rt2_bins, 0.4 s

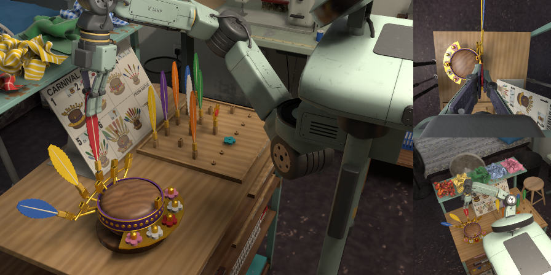R 682 164 335, 2 26 -97, 100 0 2, 1. Base. Camera 54 896 874, 35 -76 -56, -91 -42 1

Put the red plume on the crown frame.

0 128 128 124 128 128 128 255 128 128 128
